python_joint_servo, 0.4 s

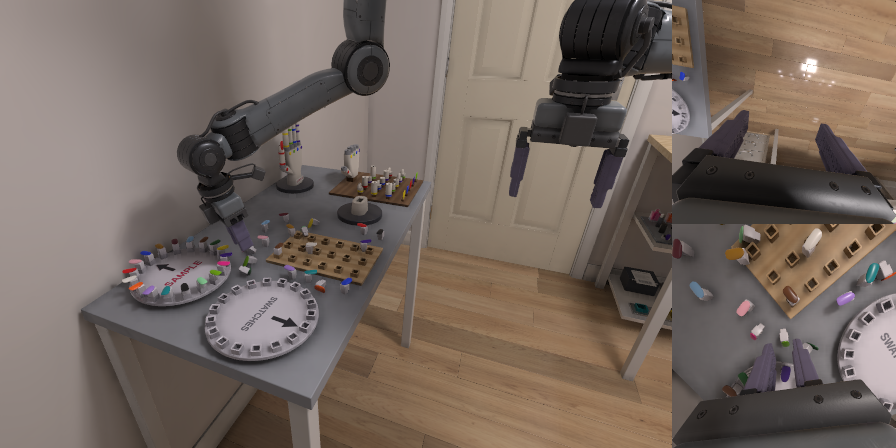R joints -8 0 45 79 -22 -86 6, 217 -462 68, -21 12 -97, 50 87 0, 26. L joints -3 32 -66 130 45 -103 25, 202 100 264, 0 0 -100, 0 100 0, 94. Torso joints 742. Base. Camera 772 13 477, -81 -36 -47, -40 92 -2
right.servo_j([-0.134, -0.007, 0.791, 1.373, -0.389, -1.510, 0.110])
right.gripper.move(0.026)
left.servo_j([-0.058, 0.552, -1.152, 2.265, 0.790, -1.797, 0.435])
left.gripper.move(0.094)
torso.move(0.742)
base.move(0.000, 0.000, 0.000)

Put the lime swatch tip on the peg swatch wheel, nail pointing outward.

right.servo_j([-0.142, -0.015, 0.796, 1.383, -0.392, -1.514, 0.108])
right.gripper.move(0.020)
